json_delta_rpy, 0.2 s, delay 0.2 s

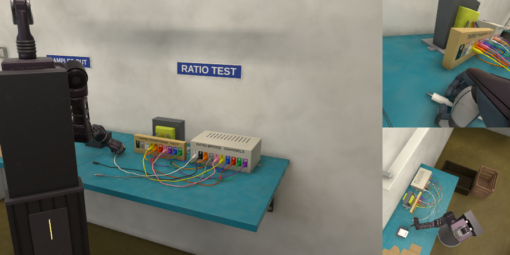R 456 -401 4, 38 -21 -90, -47 -88 0, 9, tips 14 24 90, 14 55 92, 6 36 63, -8 34 55, -18 33 50. Base. Camera -1385 -18 724, 87 -40 -30, -42 -91 0

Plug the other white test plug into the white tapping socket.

{"arm": {"grip": 0.09, "thumb": {"thumb_x": 0.7, "thumb_y": 2.9, "thumb_z": 0.0}, "index": {"index_x": 0.1, "index_y": -2.9, "index_z": -0.1}}}
